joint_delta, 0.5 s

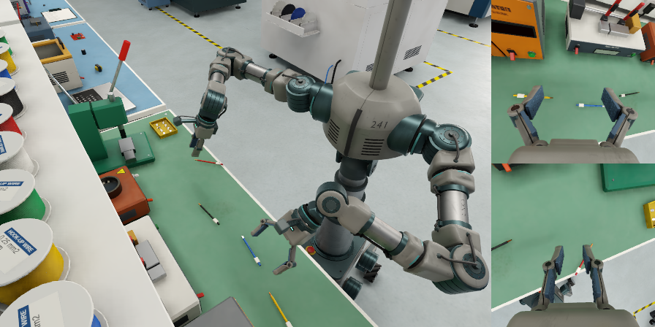R joints 79 98 -69 135 -108 94 70, 341 -480 127, 19 -33 -92, -57 -81 17, 34. L joints 76 28 -64 112 -129 78 60, 556 -9 168, 56 -41 -72, -36 -90 24, 96. Torso joints 284. Base. Camera 937 240 871, -58 -47 -67, -63 78 0

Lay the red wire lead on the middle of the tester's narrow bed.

R492574394538433454714500 L501500500499500500500500 B500500500
